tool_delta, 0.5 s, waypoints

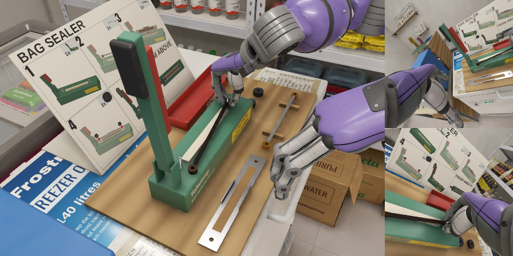R 54 460 624, 2 100 5, -69 -2 72, 9, tips 15 33 124, 24 56 126, 7 58 126, -10 38 58. L 139 283 238, 0 100 0, 99 0 -13, 96, tips 15 12 123, 21 -106 124, 4 -106 125, -13 -107 122. Camera 556, -4 66 75, 100 6 0

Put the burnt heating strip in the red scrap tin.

R499496479497488502491t502511497i498494498m500495498r500500500 L500500500
